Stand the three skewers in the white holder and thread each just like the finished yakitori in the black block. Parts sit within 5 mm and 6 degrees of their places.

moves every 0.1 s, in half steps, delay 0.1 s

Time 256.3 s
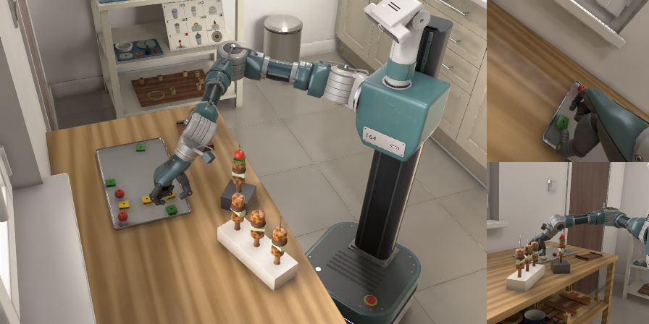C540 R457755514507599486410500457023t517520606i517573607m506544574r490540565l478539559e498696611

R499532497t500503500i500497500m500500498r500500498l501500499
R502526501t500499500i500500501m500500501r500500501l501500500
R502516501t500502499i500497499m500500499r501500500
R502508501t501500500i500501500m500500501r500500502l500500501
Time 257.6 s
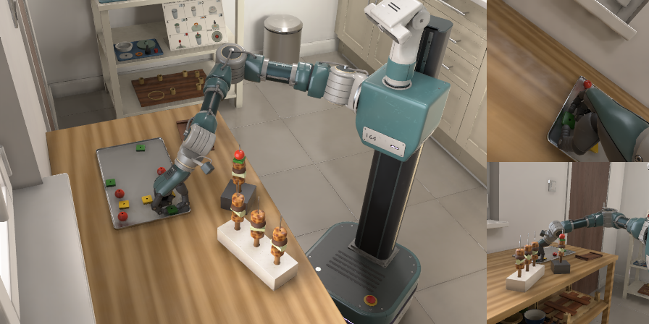C540 R457762514507599486410500457014t517527606i517568608m506544574r490540566l479539559e497698610

Rt499498500i500499500
Rt499501499i500499499m500500498r500500498l500500498
Rm500500497r500500497
Rt500504499i500497499m500500497l501500497
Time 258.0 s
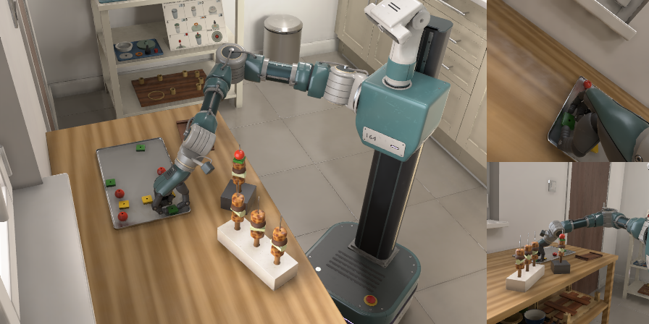C540 R457762514507599486410500457014t517526606i518566607m506544573r490540565l479539558e497698610

R504496501t501503499m500500497r500500497
R502490501i501496499m500500497r500500497l501500498
R503482499t501503499m500500497r500500497l500500498
R507466492500498500500t500503499m500500497r500500497l500500498
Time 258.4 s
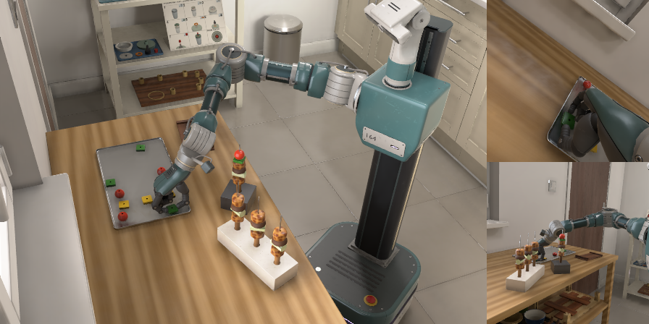C540 R457761514507599486410500457013t518527606i518566608m506544569r490540561l479539556e497698610

R516452484m500500497r500501498l500501498
R527440469499496502500
R539434454500496500500e499472472
R549428441500494500500m500501499r499501499l500501499e498468461
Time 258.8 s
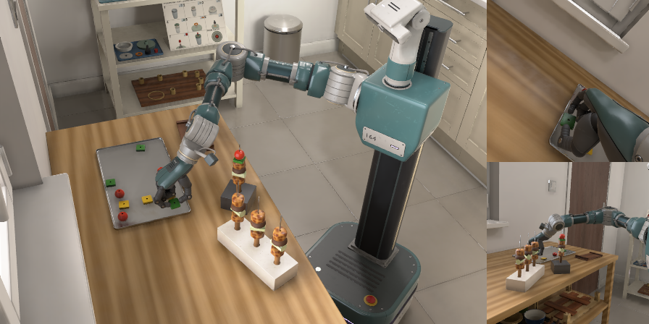C540 R461751510507599486411500455012t518527606i518566608m506544566r491541559l479540553e497696609

R556428434500494500500e499464451
R560430434500492500500e501466448
R559428431500492500500e504464444
R559428431498492499500e506464443
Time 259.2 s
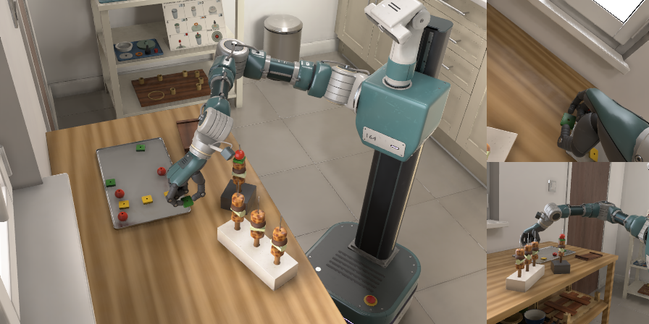C540 R472737496508599486413500451013t518528606i518566608m506545565r490541558l478541553e497688599

R561428432498494499500
R560430434498494499500
R559428431500492500500
R558430433500492500500e522460434
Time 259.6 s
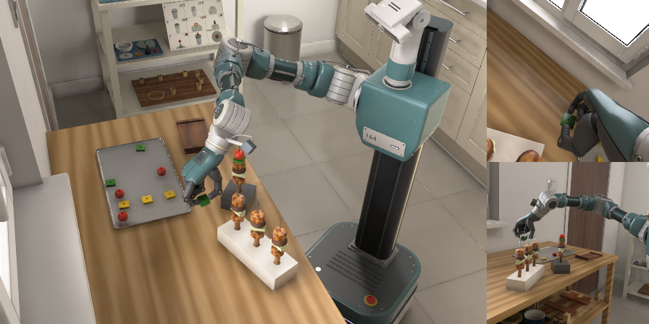C540 R484722482509599486416500446013t518528606i518566608m506545565r490541558l478541553e499681587

R562432434500494500500
R568438443498492499500
R575448451500492500500
R587464466499490502500
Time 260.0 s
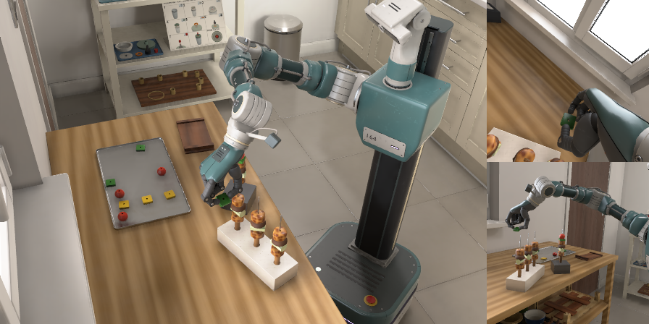C540 R497709469510599486419500441013t518528606i518566608m506545565r490541558l478541553e504673574

R598478478499490502500e520476471
R599490489499490502500e518478479
R590496494500492500500e516482482
R568500498500494500500
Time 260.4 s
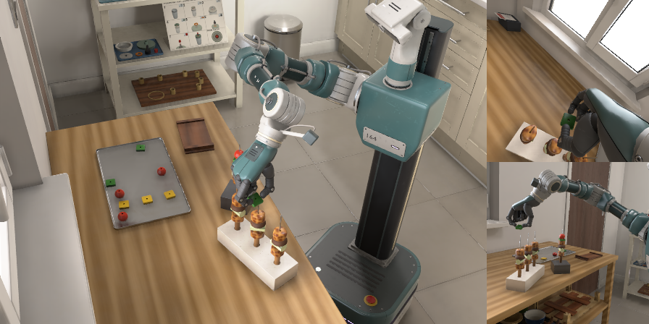C540 R516705465510599487423499436013t518528606i518566608m506545565r490541558l478541553e509668567

R544500500
R523498501500498500500
hold
hold
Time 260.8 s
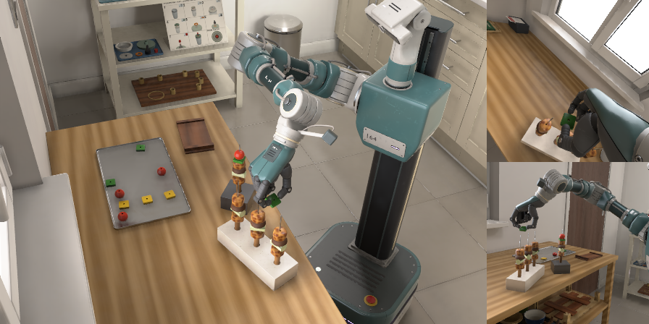C540 R524705465510599488424500435013t518528606i518566608m506545565r490541558l478541553e510666565

hold
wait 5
R506500496
R512502489
R518504483500498500500
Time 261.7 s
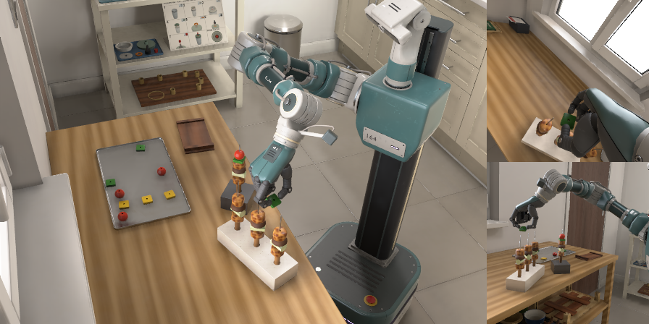C540 R524705465510599488424500434013t518528606i518566608m506545565r490541558l478541553e510666565

R523504480
R521506482500498500500
R517510487
R509514492500498500500
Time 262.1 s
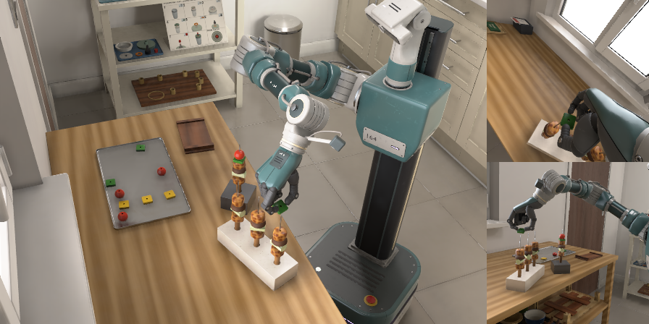C540 R528706461511599488425500433013t518528606i518566608m506545565r490541558l478541553e512666561

R505516497
R504520501
R504526501
R502538501e494512498
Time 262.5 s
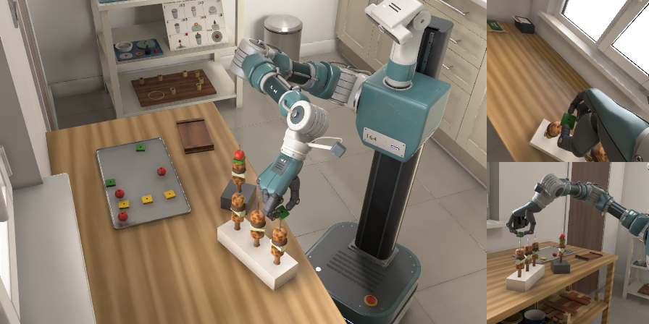C540 R528710460511599488426500433013t518528606i518566608m506545565r490541558l478541553e512668560

R502548501e492514497
R504548501
R504542501
R502528501
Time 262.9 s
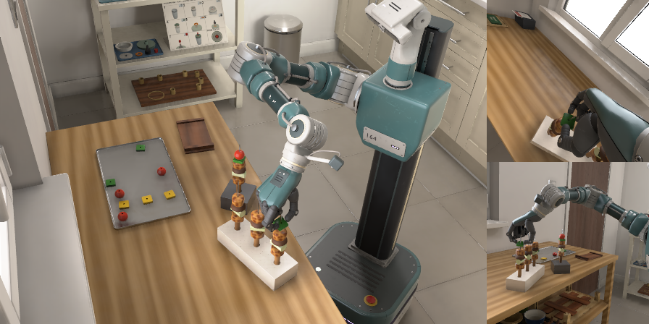C540 R528721460511599488426500433013t518528606i518566608m506545565r490541558l478541553e510672559

R502514501
hold
hold
hold
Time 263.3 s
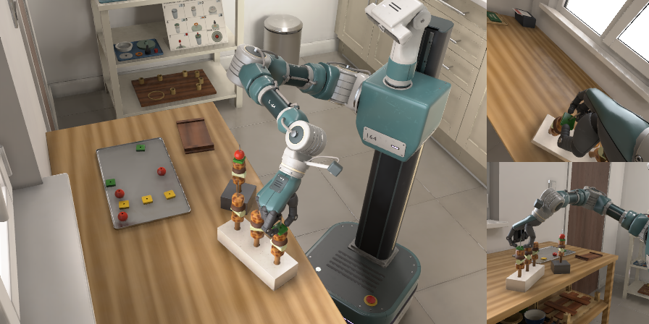C540 R528723460511599488426500433013t518528606i518566608m506545565r490541558l478541553e510673559

R502502501t500501500i500498499
Rt501500500i500499500
Rt500499500i500501500
R504498499t500498500i500502500
R504486499t499497500i500503500
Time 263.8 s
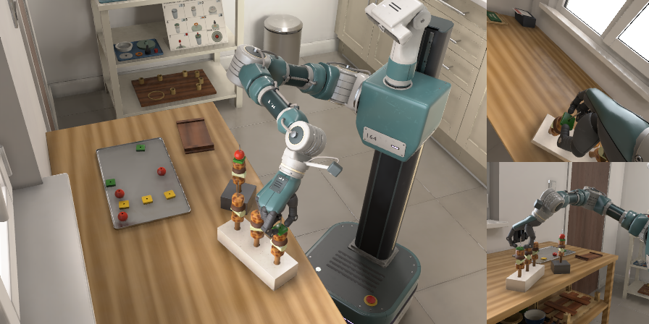C540 R528723460511599488426500433013t518527607i518566608m506545565r490541558l478541553e510673559

R502472501t499495500i499506500m500499502r500500502l500500501
R495452509501502503500m500499505
R485440520504504506500i499503500m500499507l501497503
R470436539507506511500m500500506r500500502l501498504e508464528
